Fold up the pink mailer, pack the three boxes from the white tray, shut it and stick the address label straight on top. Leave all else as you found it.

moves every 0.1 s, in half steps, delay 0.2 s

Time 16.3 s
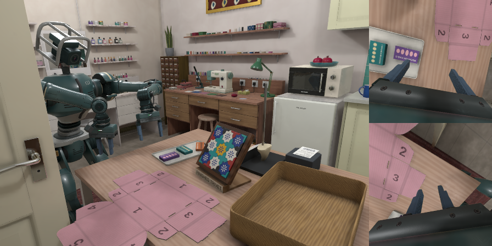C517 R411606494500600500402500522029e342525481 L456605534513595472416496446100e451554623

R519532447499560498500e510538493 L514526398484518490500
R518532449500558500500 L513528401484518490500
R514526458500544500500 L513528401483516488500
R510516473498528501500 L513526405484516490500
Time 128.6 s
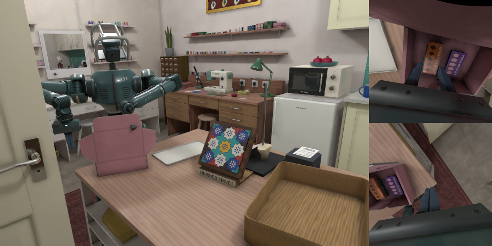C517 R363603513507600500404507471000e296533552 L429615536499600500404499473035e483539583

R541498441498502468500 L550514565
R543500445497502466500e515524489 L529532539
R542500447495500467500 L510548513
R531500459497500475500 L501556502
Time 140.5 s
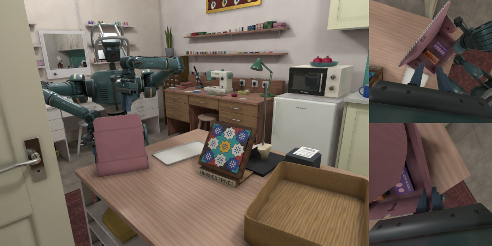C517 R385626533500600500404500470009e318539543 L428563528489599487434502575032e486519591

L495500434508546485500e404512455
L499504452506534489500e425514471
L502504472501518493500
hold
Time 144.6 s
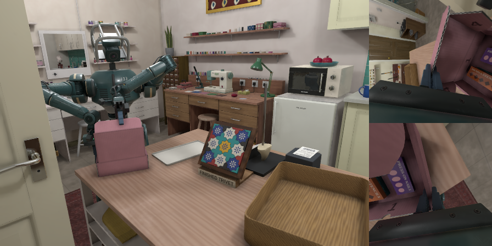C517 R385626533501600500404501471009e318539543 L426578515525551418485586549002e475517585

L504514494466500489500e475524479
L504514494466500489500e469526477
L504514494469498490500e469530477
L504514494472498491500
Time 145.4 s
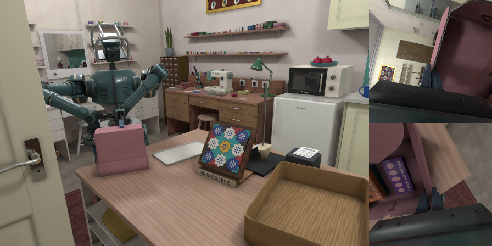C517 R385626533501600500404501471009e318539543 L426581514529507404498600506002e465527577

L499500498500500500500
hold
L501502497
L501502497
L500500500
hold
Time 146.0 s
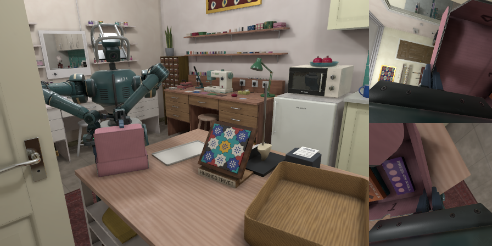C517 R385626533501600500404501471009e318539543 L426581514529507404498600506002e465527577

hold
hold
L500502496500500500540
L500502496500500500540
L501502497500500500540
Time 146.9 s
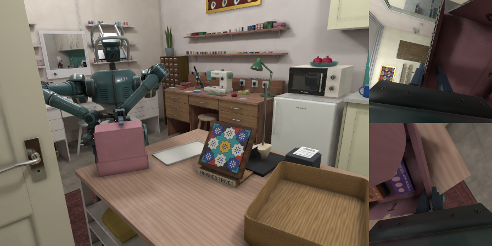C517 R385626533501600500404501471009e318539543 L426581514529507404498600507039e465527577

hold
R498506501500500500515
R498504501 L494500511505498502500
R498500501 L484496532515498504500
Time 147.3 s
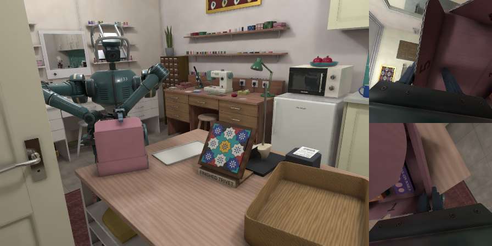C517 R385626533501600500404501471009e318539543 L426581514529507404498600507060e465527577

R500494500 L477490546519500507500
L475488549519500507500e504474509
R500484500 L473488550520500506500
R500462500 L473486550520500506500
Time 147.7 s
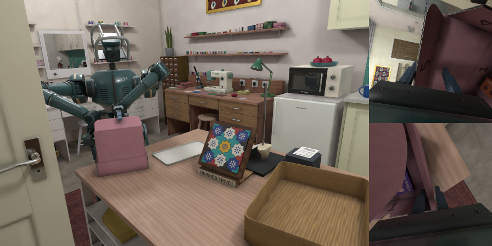C517 R385626533501600500404501471024e318539543 L423580520529517406495599516060e466525578

R500448500 L483478534525500506500
R500444500 L493464510531500510500
R478458486 L500456496536500512500
R443478463 L503452492536500512500
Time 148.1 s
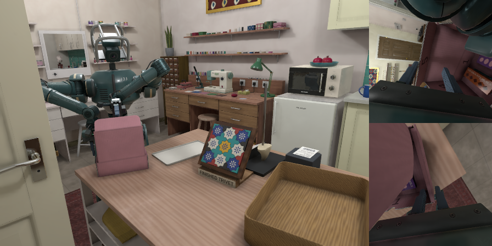C517 R385618533501600500404501471024e316534545 L418575530527537411490593535060e469518582

R420492447500508500500e436500519 L502454486536500512500
R419496441501520497476e439500522 L505460478538500511500
R443500430502536495500 L513474465536500512500
R476508416501552493500 L516492453536500512500
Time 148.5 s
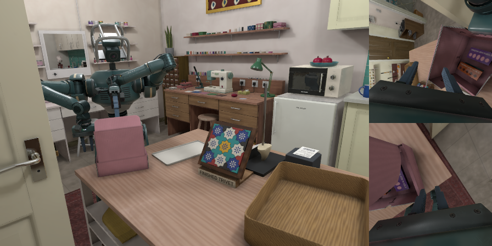C517 R372613524501600500403501475024e303533549 L418565527523563426481578560060e476514588

R508518408500560491500 L517508446538500511500
R528524409500562491500 L516518444536500512500
R539524409499562489500 L517520446536500512500
R543522409499562489500 L519522447536500510500e464526470
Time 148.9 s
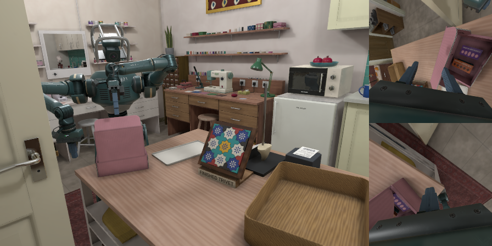C517 R368615506508600500401507515000e307538546 L421564517516584447475555580060e475519585

R531518435499546494500 L508528479526500508500e478518482
R516508473498520496500 L491536528e508510498
L483534559e524504509
L483532559e525502510
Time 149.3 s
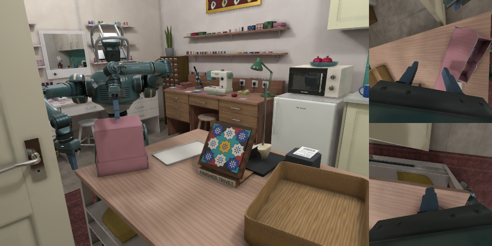C517 R375619490513599497414513549000e317543543 L424569509510594467472534590060e471523581

L485534553e519502509
L485536553499500498500
L484536556496500497500
L483536554493500499500
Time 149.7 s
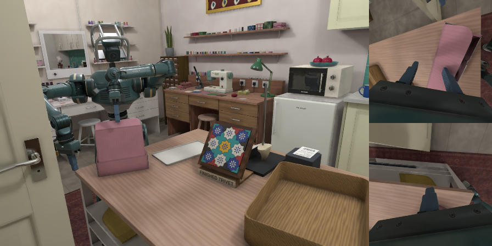C517 R376619490513599496415514551000e317543543 L420576522510594467472535590060e476523583

L484540551493500499500
L484542547492500497500
R528502507 L487542544489500496500
R569506521 L487540539487502495500
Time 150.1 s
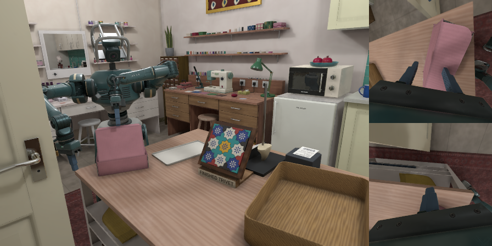C517 R376619490513599496415514551000e317543543 L416584534511592462472539588060e478524584

R598510529 L493530528489502496500e491500495
R602510529 L497514512e495496498
R602510529
R602510529
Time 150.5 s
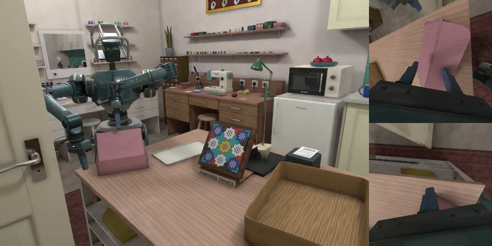C517 R391621494513599496415514551000e330544542 L414593542514588454474548584060e477525583

R599508533e586504508
R597508536e586504513
R577504537e561508511
R547502535
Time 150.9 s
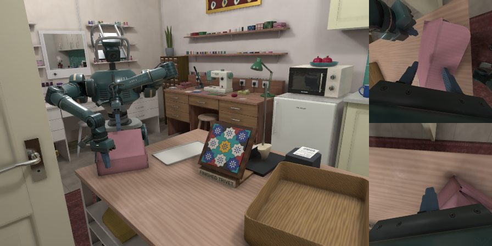C517 R414623501513599496415513551000e349546543 L414593542514588454475548584060e477525583

R521502526
hold
hold
hold
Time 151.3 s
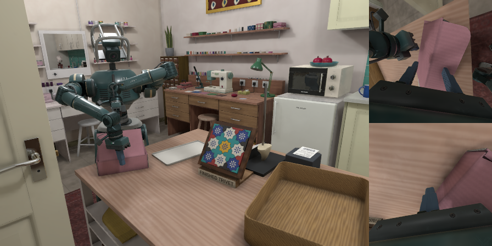C517 R423623508513599496415514551000e353546544 L414593542514588454474548584060e477525583

hold
R498500510500502500500 L503508501485500496500
R495500518 L504512503474500492500
R495500513 L501516502472502491500
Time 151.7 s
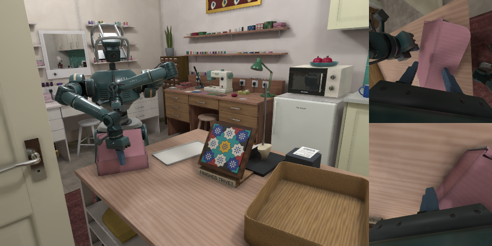C517 R423623508514599496415514551000e353546544 L414593542514588454474548584060e477525583

L502518499472500493500
L501518497475500494500
L502516495477500493500
L502518495480500494500
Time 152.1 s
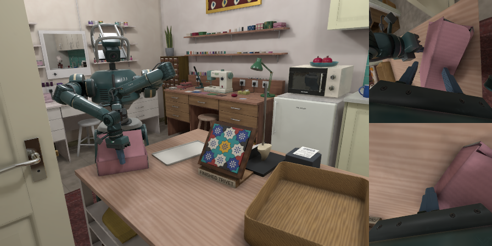C517 R422623510513599495415514552000e351545544 L414596543518576437478565573060e473526581

L501520497481500493500
L501522502482500495500e469512486
L499524507484500494500
L498528510489498496500
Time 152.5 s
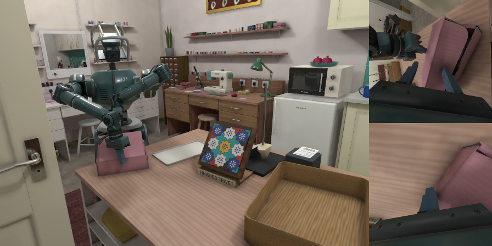C517 R422623510513599495415514552000e351545544 L414599543521563425482578560060e466529577

L498532510497498499500
L499532507508500503500
L499530507515500504500
L499520503512500503500
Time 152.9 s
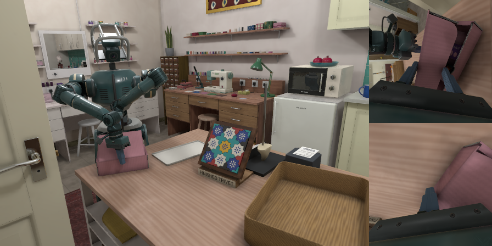C517 R422623510513599495415514552000e351545544 L413605545523558422483581556060e462533575

L500508500
hold
hold
hold
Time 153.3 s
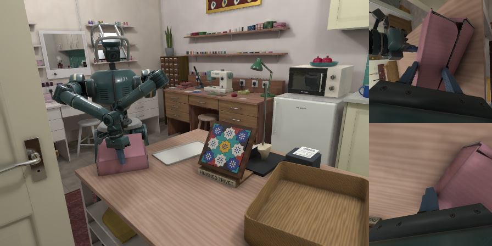C517 R422623510513599495415514551000e351545544 L413609546521565427482576562060e464535575

L503502492512500503500
L505504487528502507500
L506506484533502509500
L507506486534502511500
L505506482536502510500
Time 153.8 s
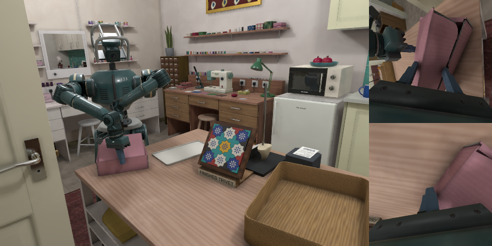C517 R422623510513599495415514551000e351545544 L414609544518575436480567572060e470533577

L507508481536500510500
L503510488531500510500e517502508
L499510494526500508497
L499512498527500510500
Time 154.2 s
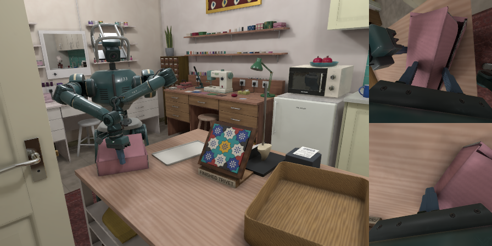C517 R422623510514599495415514551000e351545544 L415611542513589456476546585061e475533579

L499512503529500511500
L501508502520502506500
hold
hold
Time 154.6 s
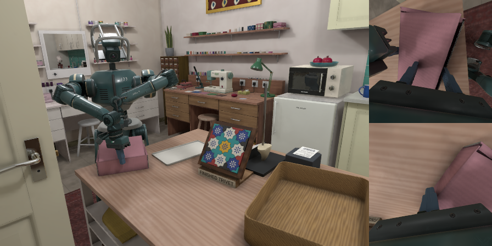C517 R422623510513599495415514551000e351545544 L414612542506597477473524593059e477536580

hold
hold
L500512500503500501519
L500520504504500500500
L499526512
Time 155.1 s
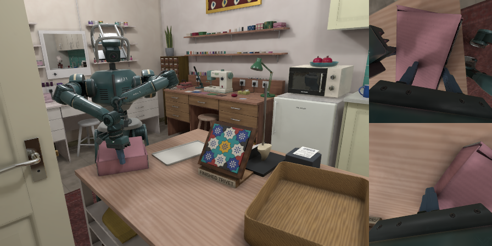C517 R422623510513599495415514551000e351545544 L414613542505598479474522594060e477536580

R497496499 L496524520
R480478485 L495524518
R461460469 L497524512501500502500
R450450468 L497524508
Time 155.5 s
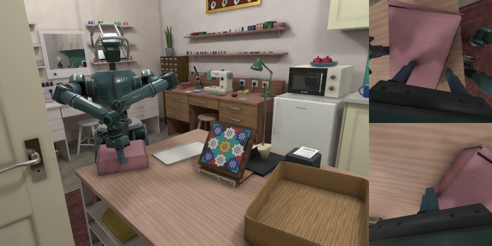C517 R421621509513599496415514551000e349544544 L414618545506598480474521594078e477539579

R451450475 L497522508
R470470488 L498512505
R491490495
R500502500
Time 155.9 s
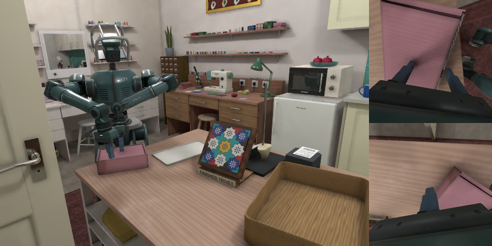C517 R412612504514599495415514551000e342539543 L413621546505598479474522594078e477541579

hold
hold
hold
R483498501499484498500 L500474504e502480504
R466496503498468496500 L507444510502500499460e510460511
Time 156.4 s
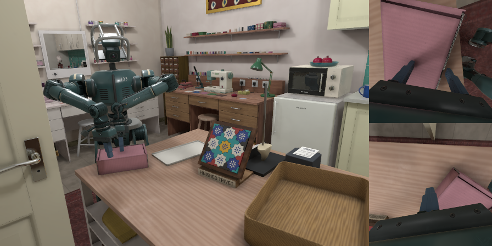C517 R411612504514599496415514551000e341539543 L413621547505598479474522594078e477541579

R459492502498462496500 L547446507493496494460e535458528
R461494501500462496500 L592470503486494489460
R461496503500462496500 L614484502483494488460
R460496503498462496500 L614484504481492487500
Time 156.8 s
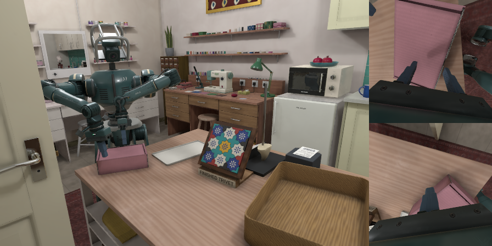C517 R403611504517598499405517527000e331539542 L424612548510596474472527592057e484533585

R460494503498462496500 L613484505481492487500
R461494503500462496500 L614484504482492486500e561490569
R461496503500462496500 L614484504482492486500e560490576
R460496503498462496500 L613484505482494484500e557502579
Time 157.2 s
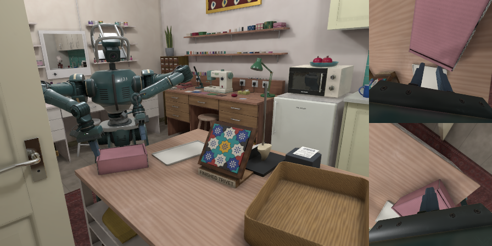C517 R394609505520598503402520498000e321540543 L449608549521590462471543585026e500531600

R460494503497462495500 L613484505482494484500
R463494502499462494500 L614484502481492487500e551534591
R470498501501472497500 L614484502481492487500e548540597
R480498500499482498500 L608486505482492486500e537544593
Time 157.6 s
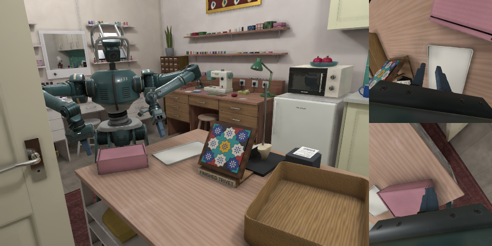C517 R386608505522597507407523473000e314541544 L471605550530582452472556578026e510532614

L586488504486494489500
R497500499500498500500 L556492502492496493500
L527494501496498495500
L506498499
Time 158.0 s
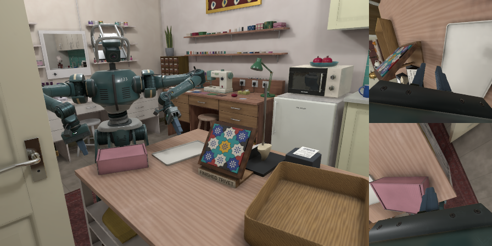C517 R383608506523597509411525462000e311542545 L492602551540573445473567569026e518541633

hold
hold
hold
hold
hold
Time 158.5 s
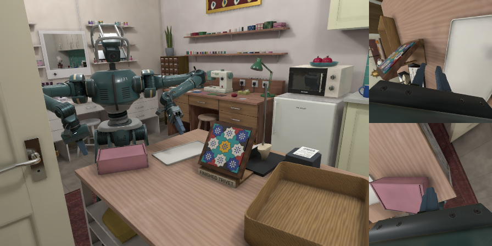C517 R383608506523597509411524462000e311542545 L494602551541572444474568569026e519541636

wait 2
B499501500
B498503499
L498500501 B496506499
B493509498
B490512497
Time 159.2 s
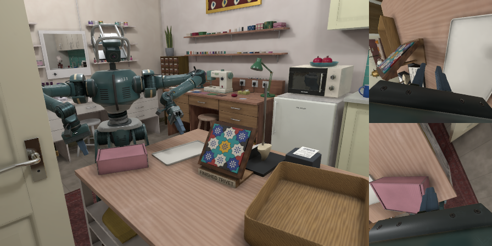C517 R383608506523597509411525462000e311542545 L494602552541572444474568569026e519541636

B488515496
B486517496
B484520495
B482523494
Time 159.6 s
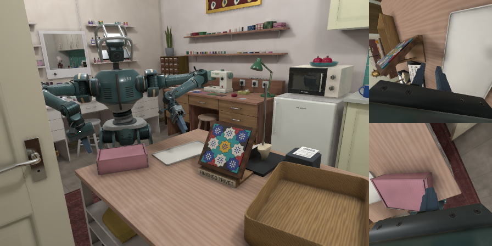C517 R387608513523597509410525463000e315542553 L498602557540572444475568569026e524541642

B480525493
B478527493
B477530493
B476532493
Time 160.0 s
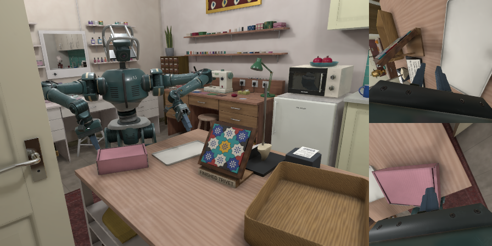C517 R392608523523597509410525465000e320542562 L504602565539572443476568569026e530541648

B474533492
B473534491
B472536491
B471537491
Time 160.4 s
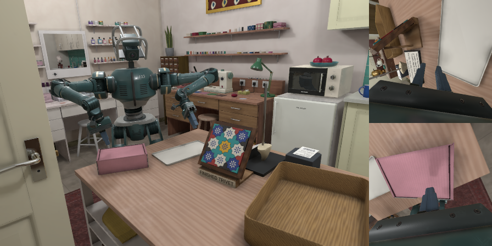C517 R401608539523597508409525467000e331542582 L514602578537572442478568570026e544541661

B470538491
L500500500 B470538490
B470539490
B469539490
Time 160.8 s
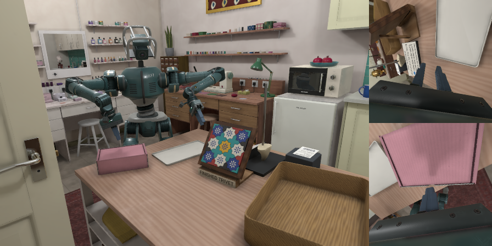C517 R411608556523597507408524470000e343542601 L525602591536572441480568571026e558541674

B469539490
B470538491
B471537491
B471537491
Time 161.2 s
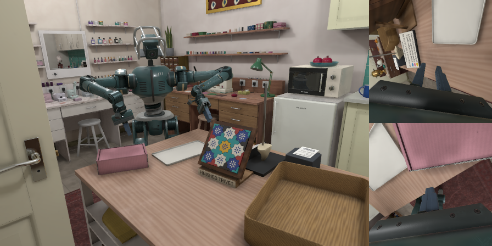C517 R420608570524597507407524472000e352542615 L536602603534572440482568571026e568541683

B472536491
B473535491
B474533492
B475531492
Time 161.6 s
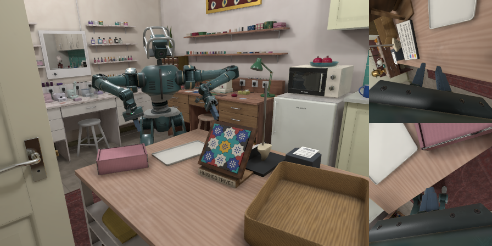C517 R432608587524597506406524475000e367542636 L549602617532572439484568572026e585541697

B477529493
B479527493
B480525494
B482523494
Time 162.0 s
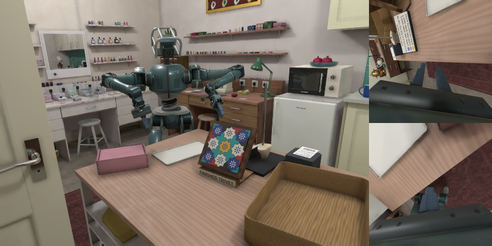C517 R440608598524597505406524477000e374542647 L557602625531572438485568572026e594541703

B484520495
B487517496
B489514497
B491512497
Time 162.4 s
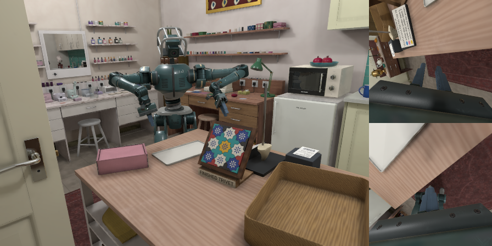C517 R447608607524597505405524479000e382542658 L564602632530572438487568572026e603541710

B493509497
B495506498
hold
B499501499
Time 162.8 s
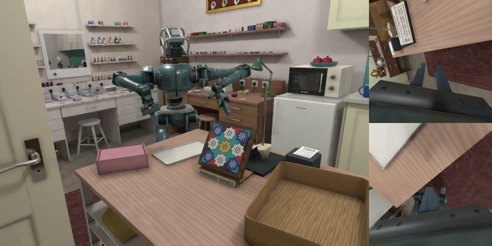C517 R450608612524597505405524480000e387542664 L568602635529572437487568572026e608541714

B500504496
B499508492
B499513487
B498517483
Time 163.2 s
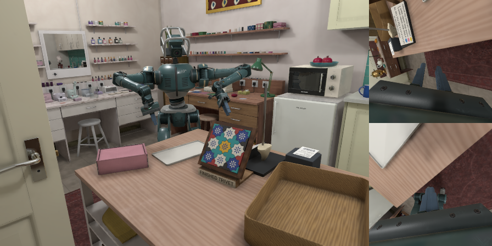C517 R450608612524597505405525480000e387542665 L568602635529572437488568572026e609541713

B498520480
B498522477
B498526474
B498529471
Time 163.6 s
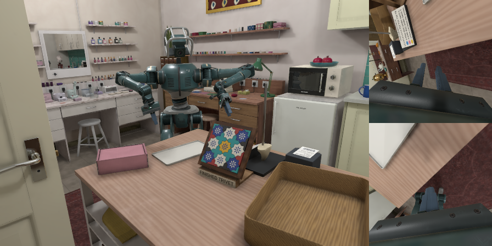C517 R450608615524597503404525486000e390542670 L569602631525572436492568573026e614541708

B498531468
B497533466
B497534464
B497536463
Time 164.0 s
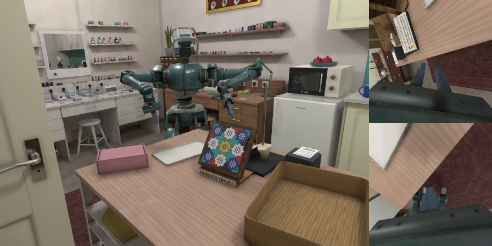C517 R451608620524597501403525495000e396542680 L571602625519572434499568573026e622541698

B497537462
B498538462
B498538462
B497537462
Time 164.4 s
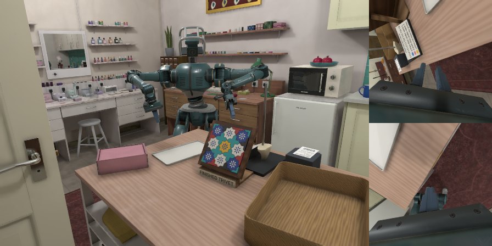C517 R452608626524597498403525506000e404542692 L572602617511572432507568573026e631541683

B497536462
B497535463
B498534465
B498532468
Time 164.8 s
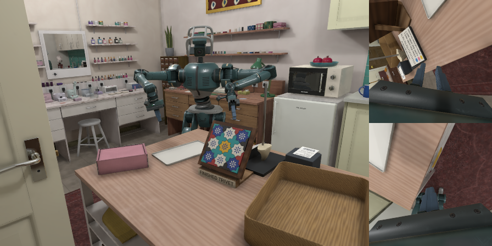C517 R455608632524597495405525519000e417542705 L572602608502572431517568571026e640541664

B498530470
B497527472
B498524475
B498521478
